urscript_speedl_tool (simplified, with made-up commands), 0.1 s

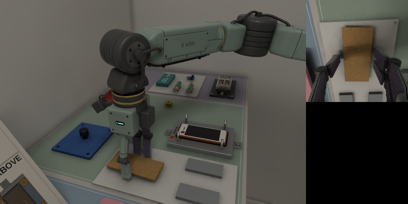R -52 353 405, 0 100 0, 39 0 92, 68. Camera 1204, -1 46 89, 100 3 0

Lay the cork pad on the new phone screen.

speedl(in_tool([0.000, 0.000, 0.000, 0.00, -0.01, 0.04]), a=5)
rq_move(146)
